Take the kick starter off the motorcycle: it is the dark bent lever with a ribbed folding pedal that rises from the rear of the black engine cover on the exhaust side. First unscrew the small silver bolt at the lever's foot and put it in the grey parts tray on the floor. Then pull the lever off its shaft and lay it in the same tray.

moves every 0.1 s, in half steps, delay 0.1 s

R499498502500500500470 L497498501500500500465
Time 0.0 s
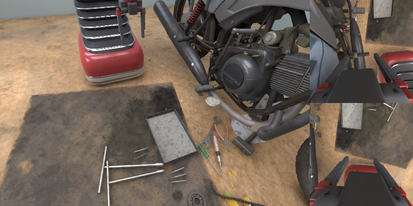C549 R480585416500600500406500465080e454516457 L559570465500600500406500465080e538507508

R497498496 L495494493497502501500
R493498487496502498500 L487492482493504501500
R485500472494504499500 L472488463483508503500
R477502457490506497500 L457484444474514502500e495522509
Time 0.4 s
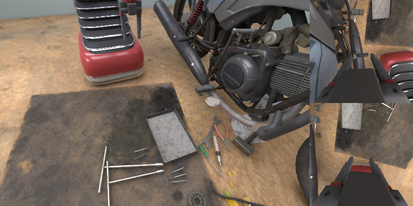C549 R480585414500600499406500466050e453516457 L558569462499600498406498467050e538507508

R472504445487506498500 L444482429468518506500
R470506440487506498500 L440480420465520507500
R468506439487506498500 L437478416462520508500
R468504439486508497500 L437476416461520507500e487518503
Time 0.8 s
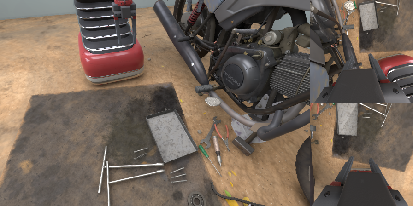C549 R475586404501600492405498469050e451518454 L548567449495598479403490479045e536511509

R468504439484508496500 L437476416461520507500e487512504
R468504439486508497500 L435476417462520508500e487514500
R468504439486508497500 L434476419462520508500
R469502437486508497500 L436476418461520507500
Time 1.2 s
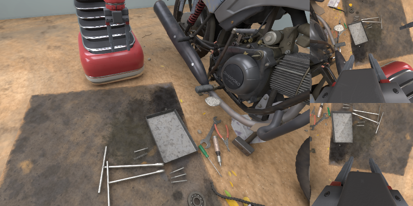C549 R469587392502598483403498475050e447521449 L536562432486588455402482496045e533515508

R469502437486506497500 L435474420461522507500
R469504437486506497500 L435474417461522507500
R468506439486508497500 L434474419461520505500
R470504440487508495500 L435474420461520505500
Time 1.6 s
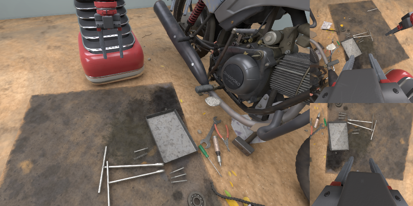C549 R464588381502597475402497479050e444523445 L525558419476577441403479512045e531521506

R469502437487508495500 L435472422462520508500
R467502438486508497500 L436474422462520508500
R467504438486508497500 L435474422462520508500
R468502439484508496500 L434476423461520505500
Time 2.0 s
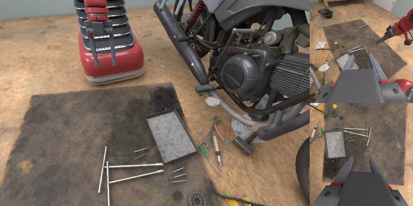C549 R458589368503594466401498485050e439525438 L513553402463558427407480531045e525530497

R468504439486508497500 L434474423461520505500
R470504440486506497500 L435474424463518506500
R471502438486506497500 L435474426462518508500
R469500437487508495500 L435474426463520506500
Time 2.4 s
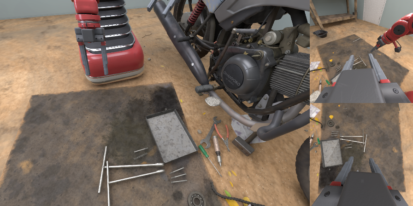C549 R453591358503591459401498489050e435527434 L502549390453541422412485545045e520536489

R467500438487508495500 L436474427463520506500
R469502442486506497500 L438472428463518506500
R474504451487506498500 L444478438468516506500
R478500455488506496500 L452482449473512504500
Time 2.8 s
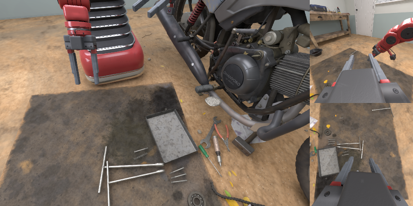C549 R447591347502588452400499494050e430528428 L491544376442520421419494558045e513541477

R483498467492504498500 L464484461481510502500
R489498478494502499500 L474488476486506502500
L486494488
R496496495 L493498496
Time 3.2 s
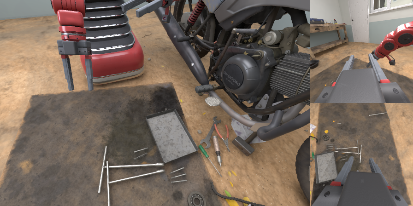C549 R444592341501585448400500497050e427529424 L485542369436509423423500564045e509541468

R498496499 L498500499500500500500
hold
hold
hold
hold
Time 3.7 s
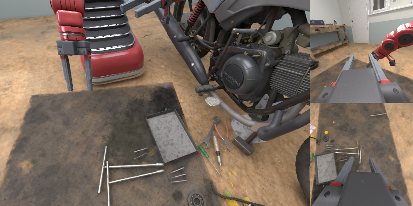C549 R444592341502585447400500497050e427529424 L484542369436509423423500564045e509541467

hold
R499496502 L501496503
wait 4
R500500500 L499502502
R499508502e497508496 L499508502e503508499
R499516502e497518496 L499516502e503518499
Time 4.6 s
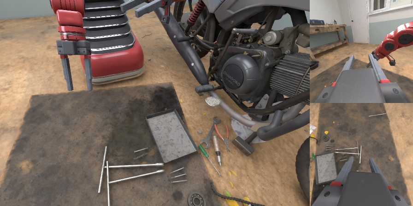C549 R444592341502585447400500497050e427529424 L485542369436509423423500564045e509541467

R499526502e499530497 L499526502e504528497
R500532500e499538497 L497532501e500536496
R500540500e499544497 L497540501e499542497
R500548500e497546496 L500548500e499546497
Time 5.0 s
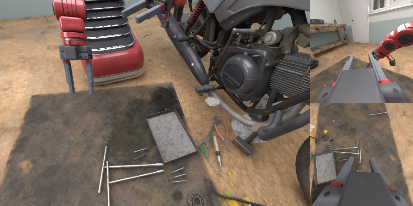C549 R444596341502585447400500497050e427533424 L485546369436509423423500564045e509546468

R500554500e496548495 L500556500e499550497
R499554502e497550496 L499554502e499550497
R497548501e496548498 L499548502e501548498
R499546502e499548497 L499544502e501546498
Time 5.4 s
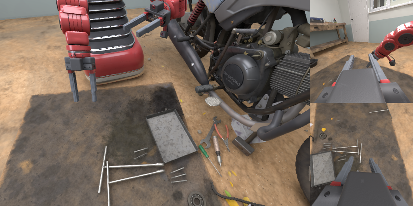C549 R444608341502585447400500497050e426545424 L485558369436509423423500564045e509557468

R500542500e499546497 L499542502e501546498
R499544502e499546497 L499544502e499546497
R500540500e499544497 L500542500e501544498
R501540503e499544497 L500540500e502544496
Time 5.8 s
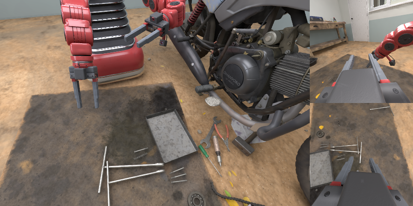C549 R444615341502585447400500497050e426551424 L485565369436509423423500564045e509564468

R500542500e499546497 L500542500e502546496
R499548502e499548497 L499548502e499548497
R498544499e497546496 L499544502e499546497
R500542500e499544497 L499542502e501546498
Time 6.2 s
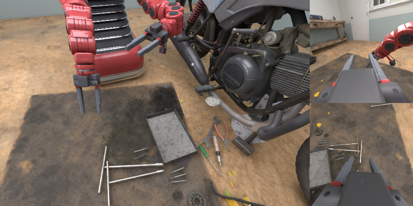C549 R444625341501585447400500497050e426562424 L485575369436509423423500564045e509574467

R500544500e499546497 L500544500e501548498
R499546502e498550499 L500546500e501548498
R499546502e498548499 L500546500e501548498
R499546502e499548497 L499546502e501548498
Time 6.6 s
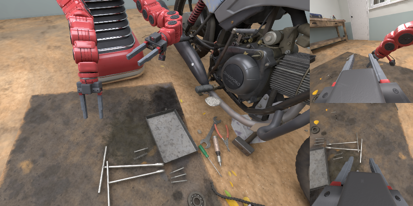C549 R444632341502585447400500497050e426568424 L485583369436509423423500564045e509581467

R500546500e499548497 L499546502e499548497
R500546500e499548497 L499546502e499548497
R500544500e499546497 L500544500e501546498
R500542500e498546499 L500544500e501546498
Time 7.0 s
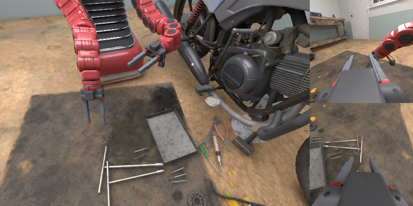C549 R444641341502585447400500497050e426577424 L485591369436509423423500564045e509590467

R500542500e498546499 L499542502e501546498
R500544500e498548499 L499544502e501548498
R499548502e498550499 L499548502e501550498
R499548502e498550499 L500550500e499550497
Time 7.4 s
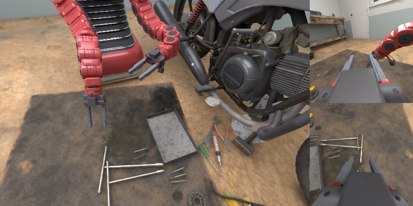C549 R444650341502585447400500497050e426586424 L485600369436509423423500564045e509598468

R500544500e498548499 L500546500e499548497
R500542500e499546497 L500542500e499546497
R500544500e499546497 L499542502e501546498
R500544500e498546499 L499542502e501546498
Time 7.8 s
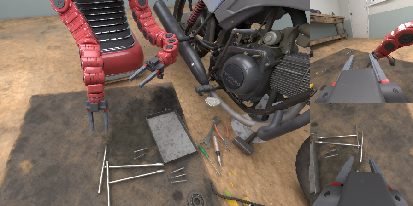C549 R444659341502585447400500497050e426595424 L485609369436509423423500564045e509607467

R500544500e498548499 L500544500e501546498
R500544500e498548499 L500544500e501548498
R499548502e498550499 L500548500e501550498
R500548500e498550499 L499548502e500552500
